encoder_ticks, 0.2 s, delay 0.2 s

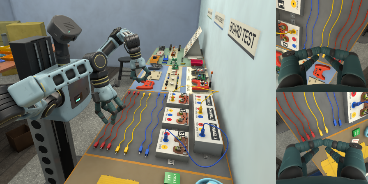R joints 149 63 -114 128 -67 95 -99, 371 -229 136, 24 -7 -97, 91 -33 25, 0, tips 19 -4 109, 19 8 109, -19 17 131, -19 -17 131. L joints 144 47 -114 118 -63 86 -102, 405 160 136, 22 2 -98, -95 -24 -22, 0, tips 19 4 109, 19 -8 109, -19 -17 131, -19 17 131. Torso joints 482. Base. Camera 612 -814 539, -21 88 -43, 97 22 -1
3741,2760,748,3506,1287,3126,919,0,19,-4,109,19,8,109,-19,17,131,-19,-17,131,3688,2581,755,3391,1335,3025,884,0,19,4,109,19,-8,109,-19,-17,131,-19,17,131,482,0,0,2048

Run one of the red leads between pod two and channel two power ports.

3722,2738,738,3566,1309,3197,860,0,19,-3,108,19,5,107,-19,17,131,-19,-18,131,3729,2677,708,3531,1328,3176,790,0,19,3,108,19,-5,108,-19,-17,131,-19,17,131,482,0,0,2048
